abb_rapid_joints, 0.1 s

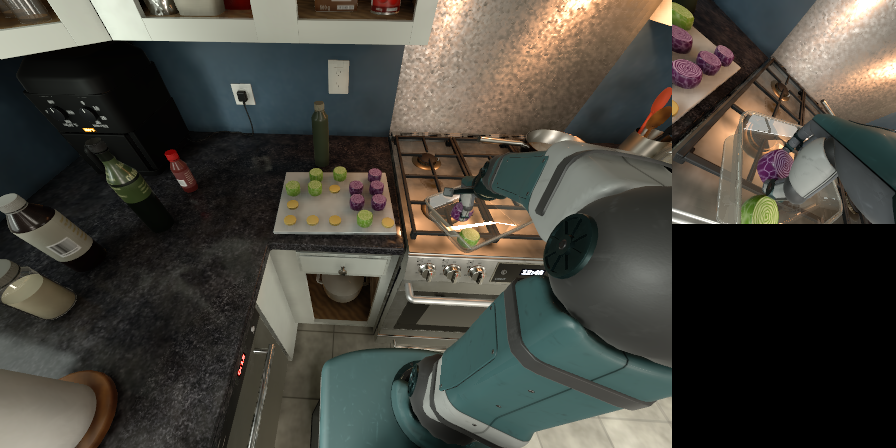R joints 23 -1 125 20 -10, 485 -173 1043, -3 -10 -99, 96 -27 0, 24, tips 15 19 124, 15 72 125, 6 44 64. Torso joints 592. Base. Head 0 50. Camera 17 173 1539, 64 0 -77, 0 -100 0
MoveAbsJ [23.3,-1.4,124.6,19.5,-9.6], vmax, fine, tool0;
g_MoveTo 24.5;
Set_thumb [15.3,18.5,124.0];
Set_index [15.1,71.6,125.0];
Set_middle [6.1,44.3,64.2];
Set_torso [591.6];
Set_base [0.0,0.0,0.0];
Set_head [0.1,50.0];

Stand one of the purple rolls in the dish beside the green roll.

MoveAbsJ [23.3,-0.3,125.6,17.4,-9.6], vmax, fine, tool0;
g_MoveTo 9.9;
Set_thumb [15.5,23.9,123.4];
Set_index [15.8,65.5,124.0];
Set_middle [6.1,44.4,64.2];
